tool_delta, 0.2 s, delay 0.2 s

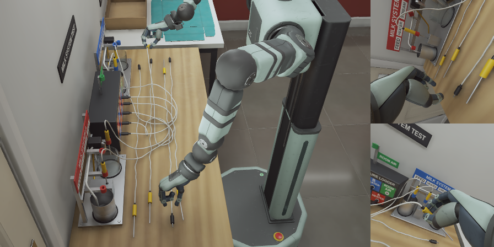R -143 848 1380, -33 88 -34, -94 -29 18, 8, tips 13 31 103, 20 51 105, 5 51 104, -9 36 47. L -35 955 679, 1 94 -33, 100 1 5, 12, tips 13 -22 104, 12 -57 105, 5 -36 62, -8 -34 55. Base. Camera 1039, 1 68 73, 100 -1 0

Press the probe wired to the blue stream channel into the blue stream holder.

R523541468478525510492t501512496i499494498m500495498r500500500 L500500500500500500499t500500500i500500500m500500500r500500500 B500500500
